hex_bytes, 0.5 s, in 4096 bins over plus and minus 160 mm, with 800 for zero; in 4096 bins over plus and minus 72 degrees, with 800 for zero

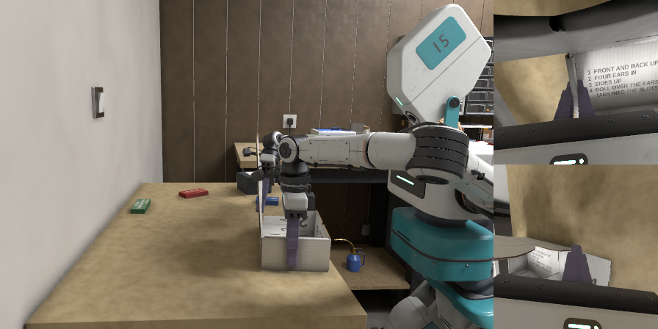R 49 356 1184, -18 75 -63, 11 65 75, 0. L 111 376 848, 0 100 0, 4 0 100, 9. Base. Camera 404, 0 18 98, 100 -2 0

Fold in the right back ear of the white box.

7946A79AE7FC8037FAFFF800800800800800800FFF800800800
